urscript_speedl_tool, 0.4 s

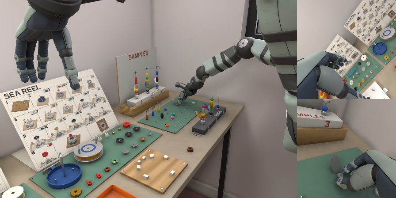R 159 495 1205, -43 90 5, 10 -1 99, 2, tips 13 27 105, 14 47 106, 6 36 61, -8 34 54. L -152 96 349, 1 100 -1, 81 -1 -59, 81, tips 13 10 103, 18 -89 104, 3 -89 105, -11 -90 102. Base. Camera 1294, -1 36 93, 100 3 0

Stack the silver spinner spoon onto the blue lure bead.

speedl(in_tool([0.009, -0.001, -0.018, 0.00, 0.00, 0.00]), a=5) # right
rq_move(255) # right
set_thumb([0.000, -0.005, 0.001]) # right
set_index([-0.001, 0.005, 0.002]) # right
set_middle([0.000, 0.000, -0.005]) # right
set_ring([0.000, 0.003, -0.005]) # right
speedl(in_tool([0.000, -0.001, 0.000, 0.00, 0.00, 0.00]), a=5) # left
rq_move(0) # left
set_thumb([0.000, 0.000, 0.000]) # left
set_index([0.000, 0.000, 0.000]) # left
set_middle([0.000, 0.000, 0.000]) # left
set_ring([0.000, 0.000, 0.000]) # left
set_base([0.000, 0.000, 0.000])
